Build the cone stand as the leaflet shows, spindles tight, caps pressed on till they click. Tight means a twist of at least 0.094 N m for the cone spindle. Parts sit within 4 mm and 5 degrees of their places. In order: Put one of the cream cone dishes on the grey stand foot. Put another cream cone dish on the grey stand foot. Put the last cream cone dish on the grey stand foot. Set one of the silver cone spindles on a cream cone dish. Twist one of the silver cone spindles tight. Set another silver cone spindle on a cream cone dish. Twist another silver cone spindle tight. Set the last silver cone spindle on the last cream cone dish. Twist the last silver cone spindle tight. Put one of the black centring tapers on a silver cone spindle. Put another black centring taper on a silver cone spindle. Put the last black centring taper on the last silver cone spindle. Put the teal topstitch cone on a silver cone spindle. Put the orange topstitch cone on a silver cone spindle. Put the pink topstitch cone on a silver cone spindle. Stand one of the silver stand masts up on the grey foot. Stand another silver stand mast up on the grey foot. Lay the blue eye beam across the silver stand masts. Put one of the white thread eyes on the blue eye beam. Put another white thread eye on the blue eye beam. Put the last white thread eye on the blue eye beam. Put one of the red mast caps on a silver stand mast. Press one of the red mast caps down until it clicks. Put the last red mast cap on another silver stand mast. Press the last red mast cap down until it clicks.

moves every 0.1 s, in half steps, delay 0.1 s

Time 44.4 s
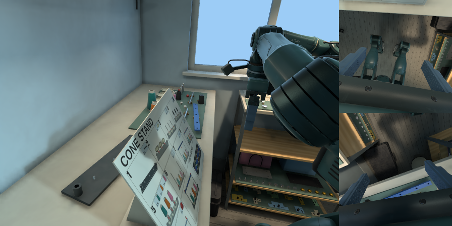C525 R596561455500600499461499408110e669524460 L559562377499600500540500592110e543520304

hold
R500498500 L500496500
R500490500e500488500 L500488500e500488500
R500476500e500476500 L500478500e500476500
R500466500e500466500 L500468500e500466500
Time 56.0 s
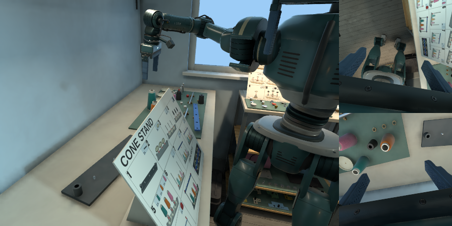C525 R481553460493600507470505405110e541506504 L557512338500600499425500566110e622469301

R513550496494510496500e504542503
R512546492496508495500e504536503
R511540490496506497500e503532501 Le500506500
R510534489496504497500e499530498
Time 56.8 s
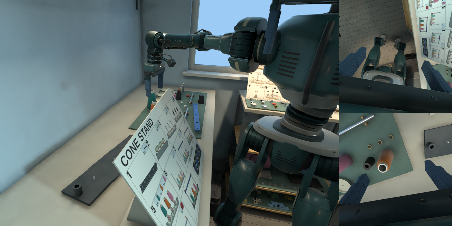C525 R485571457500600501461501408110e542520505 L557512338500600499425500566110e621470301

hold
hold
R500500504500502500500
R500502524500506500500
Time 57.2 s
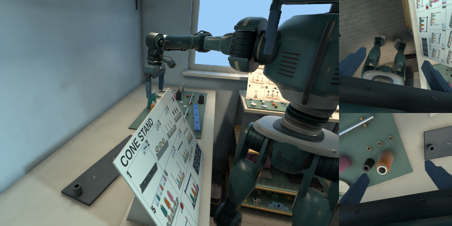C525 R486572456500600500461500408110e542521505 L557512338500600499425500566110e621470301

R502506546500512500500
R503508572500518500500e545506510
R503510594500524500500e553510510
R503512605500526500500e553506508
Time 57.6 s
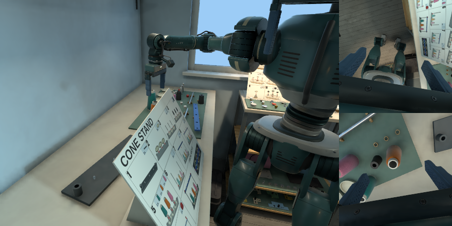C525 R486573468500600500451500413110e548521506 L557512338500600499425500566110e621469301

R502514607500528500500e547504506
R503512605500528500500e537498504
R503512605500526500500e528500502
R502512607502526499500e521502501
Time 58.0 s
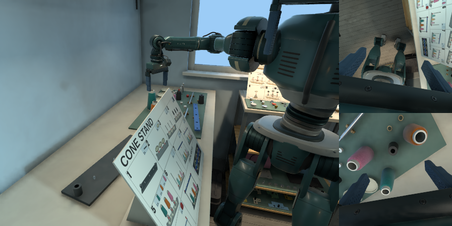C525 R487576491500600499434500425110e558522508 L557512338500600499425500566110e621469301

R502512606503528501500e513504500
R503512605503528501500e504504500
R503512605500526500500
R503518603500526500500
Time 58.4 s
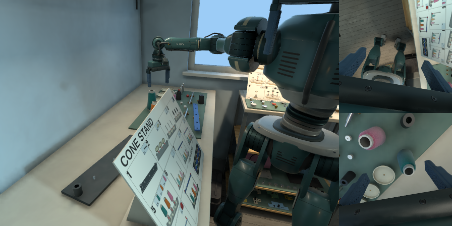C525 R487579513500600499421500439110e561523508 L557512338500600499425500566110e621470301

R502528601503526501500
R502548588503522501500e474520497
R502566574502518499500e470534492
R499582549500512500500
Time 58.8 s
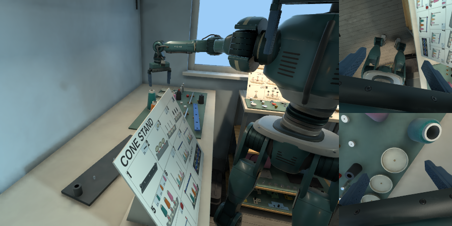C525 R488587534500600499411500454110e558525508 L557511338500600499425500566110e621469301

R499586529503508501500
R499570512
R499548503
R500524500
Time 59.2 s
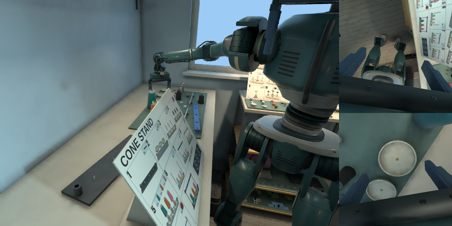C525 R488602539500600500409500459110e553532506 L557512338500600499425500566110e621469301

R499508498
hold
hold
R497518495
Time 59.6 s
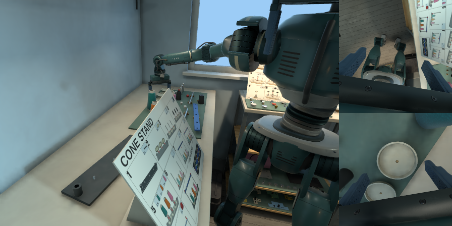C525 R487605539500600500409500459110e552533505 L557512338500600499425500566110e621469301

R497538488
R498544490
R498538496e492526493
R499522498
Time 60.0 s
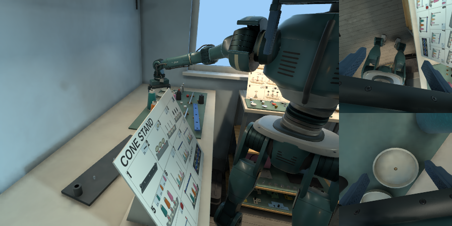C525 R487612537500600500409500459110e551536504 L557512338500600499425500566110e621469301

hold
hold
R500500500500500500473
R500500500
hold
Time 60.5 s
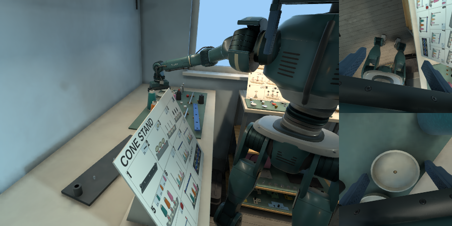C525 R487614537500600500409500459109e551538504 L557512338500600499425500566110e621470301

hold
hold
hold
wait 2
R500476500
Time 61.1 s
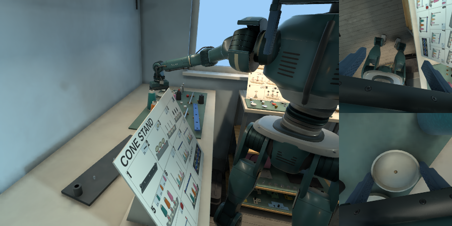C525 R487614537500600500409500459088e551538504 L557512338500600499425500566110e621470301

R500448500
R499418498
R497402495e517456512
R493396481e516458510
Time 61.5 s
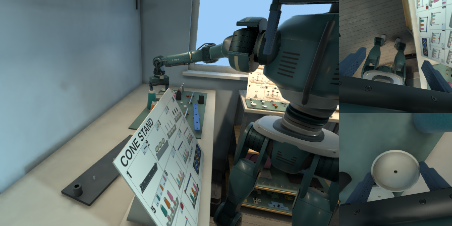C525 R487604537500600500409500459088e553533506 L557512338500600499425500566110e621470301

R489402463498504501500e515462508
R482426433498506501500e512472506
R475454410500506500500e499484503
R470480395499506498500e493494499
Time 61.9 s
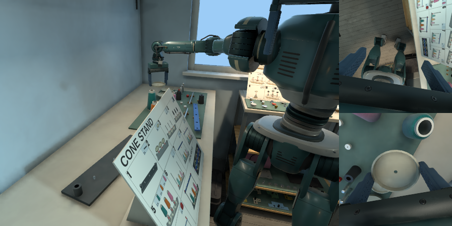C525 R485584529499600500408499461088e556525507 L557512338500600499425500566110e621470301

R468496391498508501500e481502498
R468504391498508501500e476506496
R470502390498508501500e466506494
R469502388498508501500e461504492
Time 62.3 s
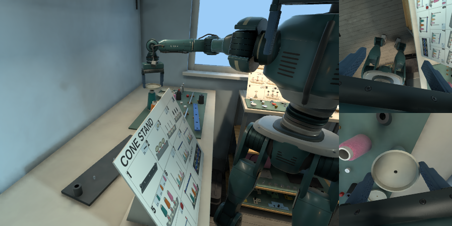C525 R478582507500600500406500466088e553525507 L557512338500600499425500566110e621470301

R470502390500508500500e455504490
R469502393500508500500e447504486
R468502391498508501500
R470502390498508501500
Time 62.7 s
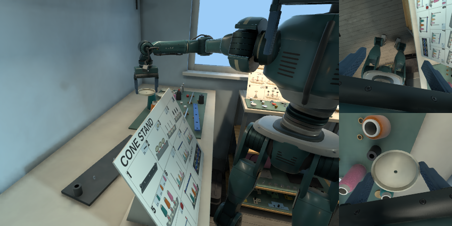C525 R472582483500600500404501472088e543525505 L557512338500600499425500566110e621470301

R470502390498506501500e435492476
R470502390498506501500e429498467
R470502390498508501500
R471502392499508503500
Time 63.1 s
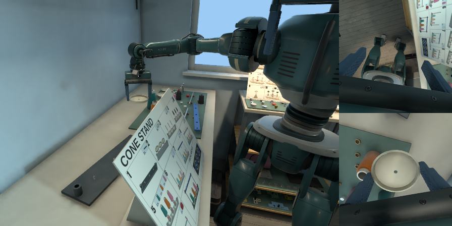C525 R466582460501600500403500477088e529524499 L557512338500600499425500566110e621470301

R470502390501508502500
R470500390500508500500
R470502390498508501500
R471502392498506501500
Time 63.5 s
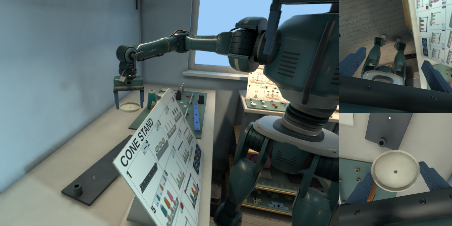C525 R459583436500600500401500483088e512519488 L557512338500600499425500566110e621469301

R471502392498506501500
R470502390498508501500
R470500390498508501500e446480406
R471500392500508500500e453478401
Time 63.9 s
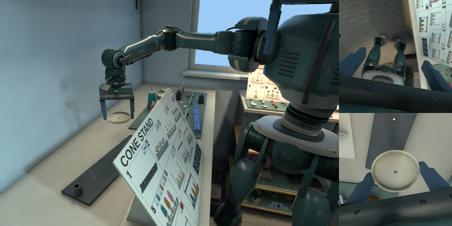C525 R453583413500600500401500489088e498515471 L557512338500600499425500566110e621469301

R470500390499506503500e461482399
R470504390499506503500
R472510394498508501500
R474532399500508500500
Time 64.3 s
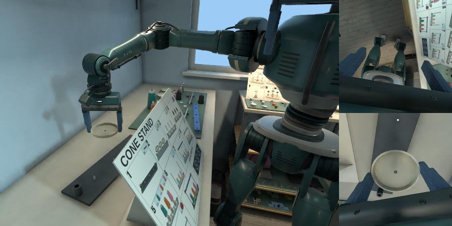C525 R446583390500600500400500494088e489512449 L557512338500600499425500566110e621470301

R478554411500506500500
R483576437
R490588465498502501500
R496578487
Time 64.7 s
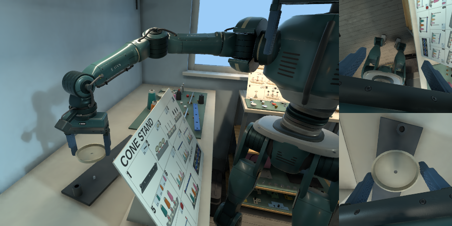C525 R441593371501600500400501499088e487518426 L557512338500600499425500566110e621470301

R498556496
R498528501
hold
R501500502
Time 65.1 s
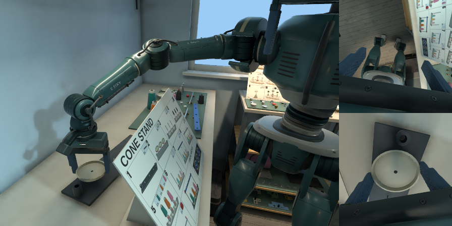C525 R441606369500600499400500500088e488525420 L557512338500600499425500566110e621470301

hold
R501502502
R503512505502500499500
R504520509503500496500
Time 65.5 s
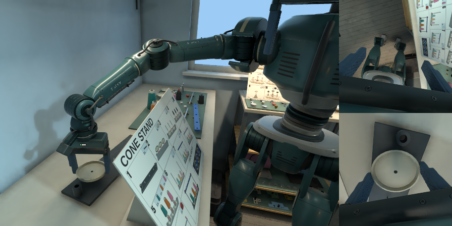C525 R441606369500600499400500500088e488525421 L557512338500600499425500566110e621470301

R503522507503500496500
R501518502
R500516500
R500514500
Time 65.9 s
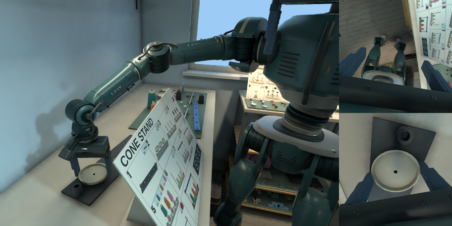C525 R441610370502600501400502500088e489527419 L557512338500600499425500566110e621470301

R500514500
R501516502
R501510502
R501504502
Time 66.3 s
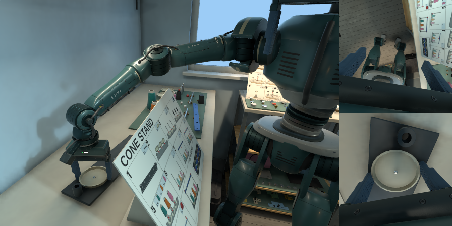C525 R441613370502600501400502500088e489529418 L557512338500600499425500566110e621470301

hold
hold
R501500502502500499511
hold
hold
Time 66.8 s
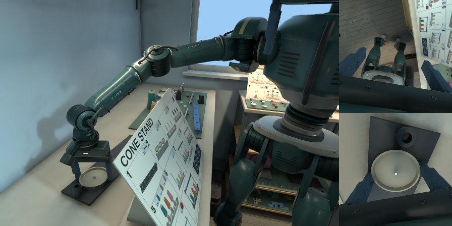C525 R441614370502600501400502500093e489529418 L557512338500600499425500566110e621470301

R499500498
hold
hold
hold
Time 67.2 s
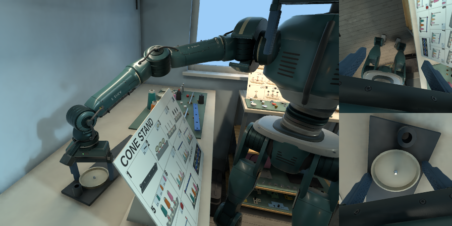C525 R441614370502600502400502500099e489530417 L557512338500600499425500566110e621470301

R500478500
R500456500
R498450501
R500460500
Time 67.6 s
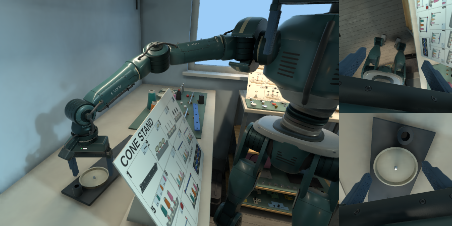C525 R441608370502600501400502500099e489527419 L557512338500600499425500566110e621470301

R500476500
hold
hold
hold
B500500496
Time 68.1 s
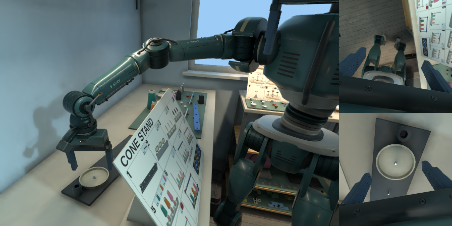C525 R441604370502600502400502500099e488524421 L557512338500600499425500566110e621470301

B500500485
B500500469
B500500454
B500500442
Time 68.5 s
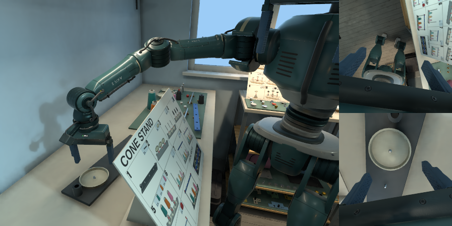C525 R440604378502600502400502504099e489524427 L554512340500600500428500569110e617470301

B500500434
B500500430
R500500500 B500500430
B500500435
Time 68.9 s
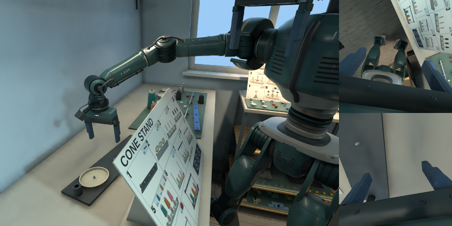C525 R439604416503600501403502525099e496524450 L542512355500600499444500583110e598470303

B500500445
B500500458
B500500473
B500500488
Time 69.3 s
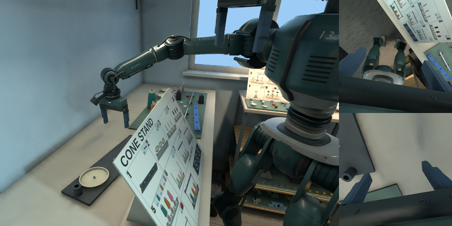C525 R443604442503600500408502539099e505524470 L536512366500600499456500590110e581470307

R500500500500500500500
hold
R500500500
hold
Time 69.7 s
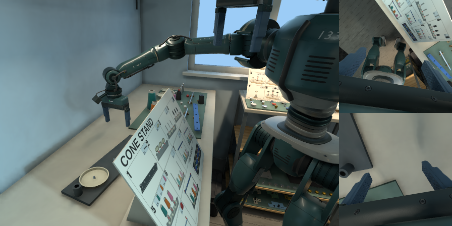C525 R443604445503600500409502541099e507524472 L536512368500600500458500591110e579470308

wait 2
R501500524499508502509
R503500552497516503500
R505500583493526505500
R508498599492532506500
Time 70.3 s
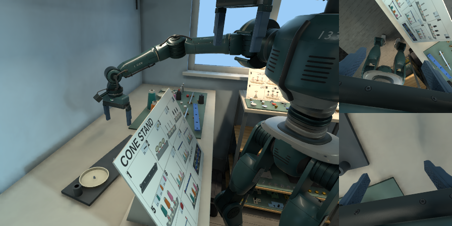C525 R444604450502600499411502546108e508523476 L536512368500600500458500591110e579470308

R508500609493534505500
R508500609495534506500
R509500610494536508500
R513500611494536508500
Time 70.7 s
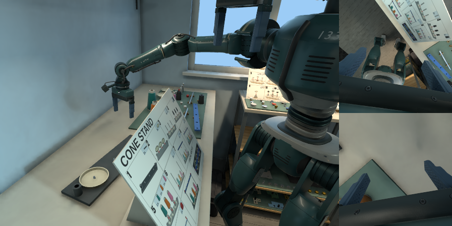C525 R445604469497600495423501564108e515523491 L536512368500600500458500591110e579470308

R516500614494536508500
R519498611495538509500
R523498609497538510500
R526500606497536510500
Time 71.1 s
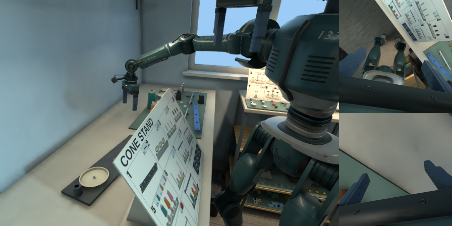C525 R448604493490599492443501582108e524522503 L536512368500600500458500591110e579470308

R529500605497536510500
R529498605497538510500
R534498605498538512500
R537500602498536512500
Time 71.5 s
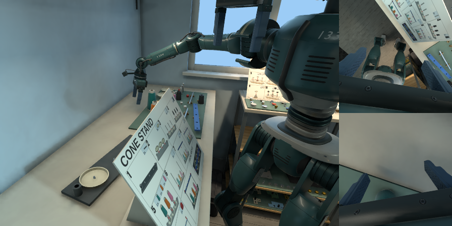C525 R454604519479598493471500596108e534521511 L536512368500600500458500591110e579470308

R541500600499536510500
R544498600501538511500
R546498597501538511500
R549498597501536511500
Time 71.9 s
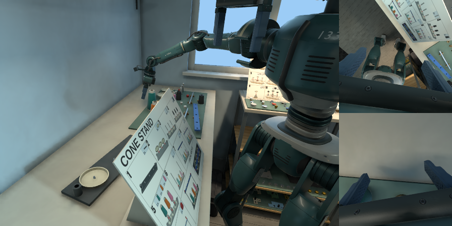C525 R462603538471596499495500600108e543519517 L536512368500600500458500591110e579470308

R553498595502536510500
R557498593504538511500
R560498590504538511500e535494514 Le499500502
R564500588505536510500
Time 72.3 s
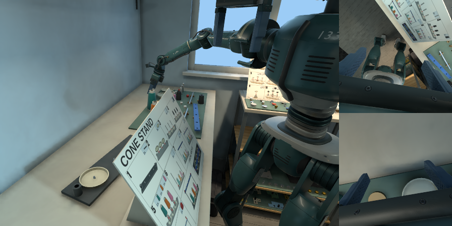C525 R474603562464593510527500596108e550517521 L536512368500600500458500591110e579470308

R565500587505536510500
R570498588505538510500
R568496584507536511500
R562500576506532508500
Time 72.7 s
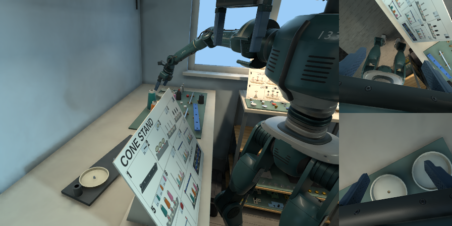C525 R486603578462590522549500587108e556516523 L536512368500600500458500591110e579470308

R546510554503524505500
R524520531502514504500
R508514512
hold
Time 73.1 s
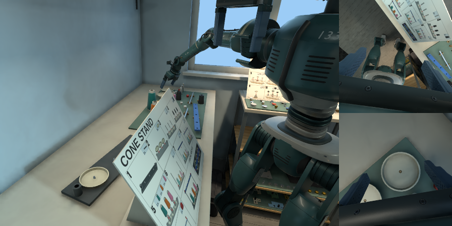C525 R498604592463587532567501575108e557517523 L536512368500600500458500591110e579470308

R502500501501500498500
hold
R500502500
R500510500
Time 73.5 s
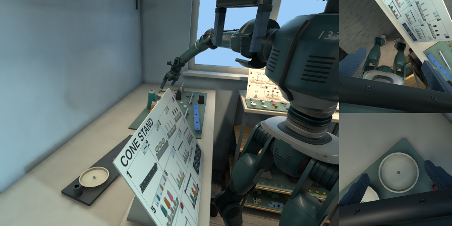C525 R499606593463587534567500574108e556518523 L536512368500600500458500591110e579470308

R499518502e465508486
R500522503
R503526503
R502528501
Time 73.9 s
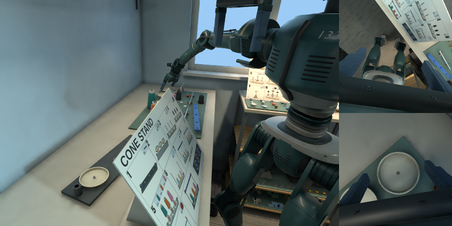C525 R499609593463587534567500574108e550519521 L536512368499600500458500591110e579470308

R500522500
R500512500
hold
R498500499500500500475
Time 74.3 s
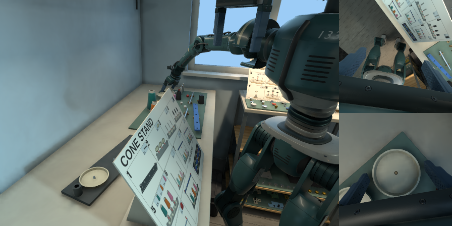C525 R499613594463586534567500574108e545524518 L536512368500600500458500591110e579470308

hold
hold
hold
hold
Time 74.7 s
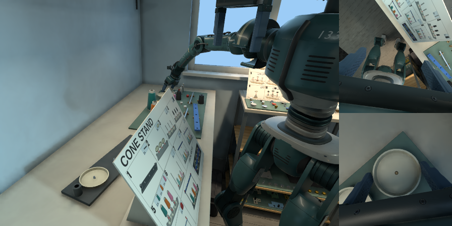C525 R499613594463586534567499574090e545524518 L536512368500600500458500591110e579470308

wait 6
R498500499
hold
hold
R498480499
R497464497
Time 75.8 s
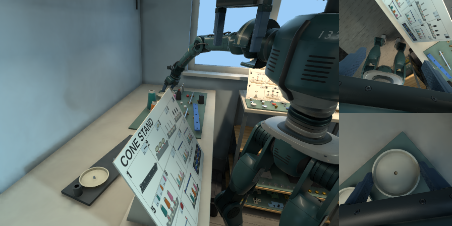C525 R499612594464587534567499574089e545524518 L536512368500600500458500591110e579470308

R495454493499498502500
R488450487499494502500
R480446480500490500500
R471448470500484500500
